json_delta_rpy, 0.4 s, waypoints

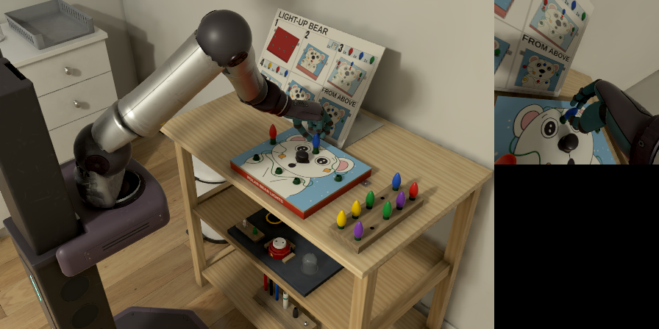R 609 -73 86, 24 -15 -96, 82 -49 28, 18, tips 15 29 124, 23 61 126, 5 63 125, -10 43 56, -22 41 51. Base. Camera -244 -885 876, 48 64 -60, 77 -63 -5

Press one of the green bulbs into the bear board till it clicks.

{"arm": {"position": {"x": -14.2, "y": -56.1, "z": 27.7}, "rotation": {"roll": 0.1, "pitch": 0.1, "yaw": -0.1}, "grip": 0.46, "thumb": {"thumb_x": 0.0, "thumb_y": -13.0, "thumb_z": 0.0}, "index": {"index_x": -0.2, "index_y": 15.0, "index_z": -0.5}, "middle": {"middle_x": 1.0, "middle_y": 13.0, "middle_z": 0.0}, "ring": {"ring_x": 0.1, "ring_y": -1.5, "ring_z": 6.9}, "little": {"little_x": -0.2, "little_y": -1.3, "little_z": 5.1}}, "base": {"forward": 0.0, "left": -0.4, "turn_left": 0.0}}
